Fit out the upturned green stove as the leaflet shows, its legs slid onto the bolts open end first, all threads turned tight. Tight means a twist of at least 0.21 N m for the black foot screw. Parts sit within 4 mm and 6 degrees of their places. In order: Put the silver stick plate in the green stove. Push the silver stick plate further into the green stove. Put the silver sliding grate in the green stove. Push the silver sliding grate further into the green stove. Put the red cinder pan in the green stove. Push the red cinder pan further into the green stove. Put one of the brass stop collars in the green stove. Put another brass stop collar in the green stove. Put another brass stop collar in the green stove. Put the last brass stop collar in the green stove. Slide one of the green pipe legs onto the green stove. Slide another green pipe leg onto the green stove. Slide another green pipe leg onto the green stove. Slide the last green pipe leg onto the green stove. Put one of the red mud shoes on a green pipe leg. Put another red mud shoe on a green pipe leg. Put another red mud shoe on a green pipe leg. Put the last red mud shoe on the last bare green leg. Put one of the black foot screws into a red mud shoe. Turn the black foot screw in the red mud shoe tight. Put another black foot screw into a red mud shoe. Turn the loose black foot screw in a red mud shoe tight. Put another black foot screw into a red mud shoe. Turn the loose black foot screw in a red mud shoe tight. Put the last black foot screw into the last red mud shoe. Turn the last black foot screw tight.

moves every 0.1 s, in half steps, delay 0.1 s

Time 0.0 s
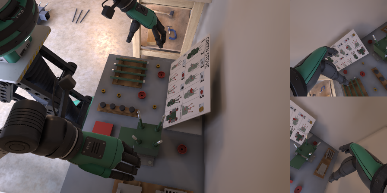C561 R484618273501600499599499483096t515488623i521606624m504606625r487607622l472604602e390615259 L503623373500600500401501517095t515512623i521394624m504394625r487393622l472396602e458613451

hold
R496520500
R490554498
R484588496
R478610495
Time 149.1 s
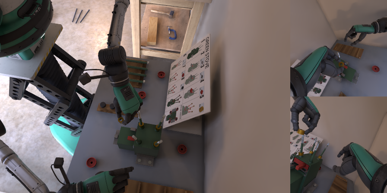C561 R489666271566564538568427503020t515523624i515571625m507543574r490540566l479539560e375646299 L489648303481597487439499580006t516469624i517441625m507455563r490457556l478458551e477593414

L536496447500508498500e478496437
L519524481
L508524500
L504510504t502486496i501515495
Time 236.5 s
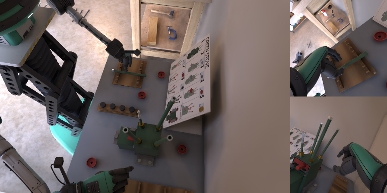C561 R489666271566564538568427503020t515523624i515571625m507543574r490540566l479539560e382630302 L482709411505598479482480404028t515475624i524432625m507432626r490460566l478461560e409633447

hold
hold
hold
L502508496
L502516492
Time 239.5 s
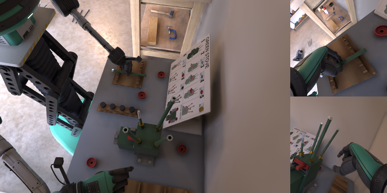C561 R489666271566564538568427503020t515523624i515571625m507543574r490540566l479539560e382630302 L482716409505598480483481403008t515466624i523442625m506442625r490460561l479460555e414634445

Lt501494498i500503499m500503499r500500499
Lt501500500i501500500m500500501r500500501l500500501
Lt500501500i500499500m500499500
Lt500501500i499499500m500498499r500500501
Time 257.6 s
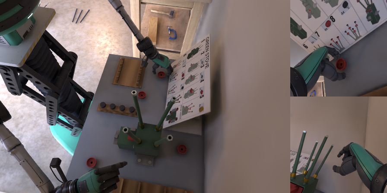C561 R486655273584530545537407492020t515523624i515571625m507543574r490540566l479539560e386632307 L529718409500600501402500518060t515491625i524416626m506416626r490460566l478461559e453615452

hold
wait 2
Lt500494500i500503500m500505500
hold
Lt500494500i500504500m500505500
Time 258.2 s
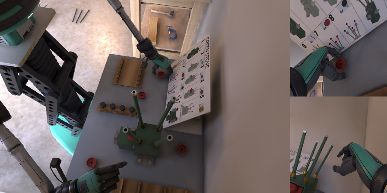C561 R486655274584530545537407492020t515523624i515571625m507543574r490540566l479539560e386632307 L529719409500600500402500518055t515488625i524417626m506418626r490460566l478461559e453615451

Lt500496500i500504500m500506500
Lt500496500i500505500m500506500
Lt500496500i500506500m500506500
Lt500496500i500506500m500506500
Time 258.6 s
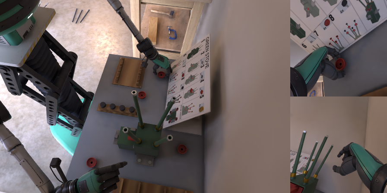C561 R486655273584530545537407492020t515523624i515571625m507543574r490540566l479539560e386632307 L529719409500600501402500518043t515483625i524422626m506425626r490460566l478461559e453615451

Lt500496500i500507500m500506500
Lt500501499i500507499m500501499
Lt500497499i499503499m500502499
Lt501487498i499505499m500506498r500500498l501499499
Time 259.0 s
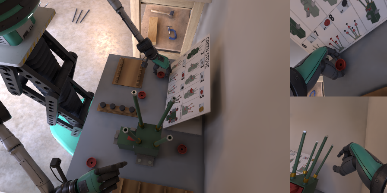C561 R486655273584530545537407492020t515523624i515571625m507543574r490540566l479539560e386632307 L529719409500600501402500518039t515483624i524429626m506428626r490460566l478461559e453615451

Lt502479496i499507498m500509497r500500497l501499497
Lt501481497
Li499509498r500500497l501500497
Lr500500497
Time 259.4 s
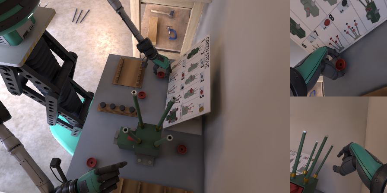C561 R486655274584530545537407492020t515523624i515571625m507543574r490540566l479539560e386632307 L529719409500600501402500518036t515480624i524428625m506429625r490460563l479461556e453615451

Lt501482496m500509497l500500498
Lr500500497l500500498
L500492500t501481496i499510498l500500498
L500474500r500499497l500499498
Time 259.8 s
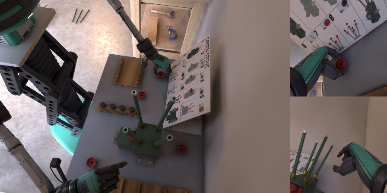C561 R486655273584530545537407492020t515523624i515571625m507543574r490540566l479539560e386632307 L529719409500600501402500518036t515480624i524428625m506429625r490460560l479461554e453615452

L502450492498502498500
L503426476496506498500e511470548
L503410456494510498500t501478495i498511498m500511497r500499499l500499499e517464542
L502404434492516498500t502476494i498512497m500512496e519466527
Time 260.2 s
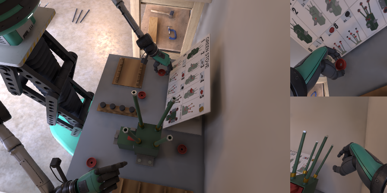C561 R486655274584530545537407492020t515523624i515571625m507543574r490540566l479539560e386632307 L530704404502600498402502522036t515480624i524428625m506429625r490459557l479459552e455609461

L502404418492522496500l500499499e522468513
L501404412490524496500r499499499
L501404412490524496500m499510497
L503404412490522496500
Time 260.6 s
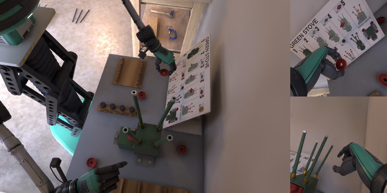C561 R486655273584529545537407492020t515523624i515571625m507543574r490540566l479539560e386632306 L530685388504600492407506535035t515480624i524429625m506431625r490458557l478458551e459603463

L503404412490522496500
L504404414490524496500e531466481
L502404414488524496500e533462477
L502404414488522496500e531464473
